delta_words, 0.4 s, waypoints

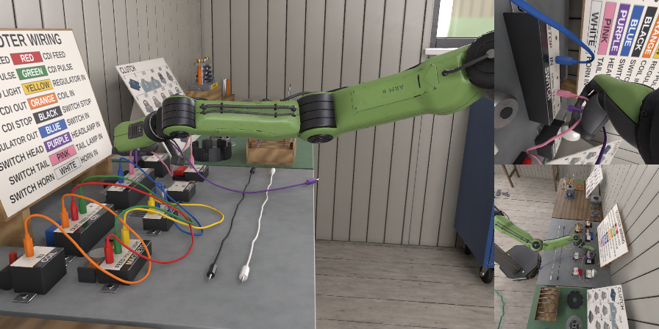R -260 275 1046, -12 53 84, -99 -3 -12, 1, tips 19 34 106, 19 56 108, 6 45 63, -10 43 56. Base. Camera 358, 0 28 96, 100 0 0

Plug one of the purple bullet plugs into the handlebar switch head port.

R down 4 near 2 tipaway 0 close 1t499504498i500496498r500500501 B500500500
